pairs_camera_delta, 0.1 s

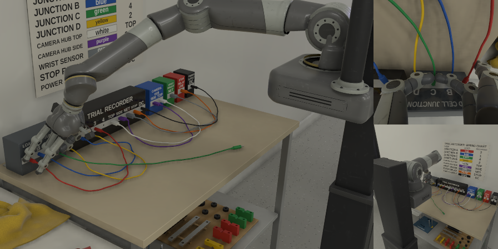R -406 88 1553, -37 77 52, -54 28 -80, 0, tips 0 -15 159, 30 95 176, 0 7 162, -30 95 176. Base. Camera 761, 3 -92 -40

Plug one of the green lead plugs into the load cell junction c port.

position x=-9 y=-4 z=+5 rotation rx=+0.1 ry=-0.3 rz=+0.1 thumb thumb_x=+0 thumb_y=+17 thumb_z=-11 index index_x=+0 index_y=+0 index_z=+0 middle middle_x=+0 middle_y=-27 middle_z=-20 ring ring_x=+0 ring_y=+0 ring_z=+0 | base forward=+0 left=+0 turn_left=+0.0
